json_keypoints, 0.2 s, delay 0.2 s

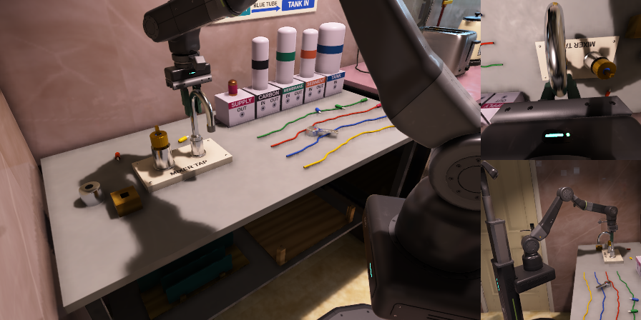R 636 -240 168, -1 0 -100, 64 77 -1, 20. Camera 304 457 485, 23 -81 -54, -97 -26 -3
{"arm": {"points": [638.2, -240.2, 288.0, 623.5, -255.0, 168.2, 649.3, -224.2, 167.9]}}

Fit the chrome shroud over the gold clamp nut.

{"arm": {"points": [639.2, -240.4, 297.3, 607.3, -275.4, 177.6, 667.1, -204.1, 177.0]}}
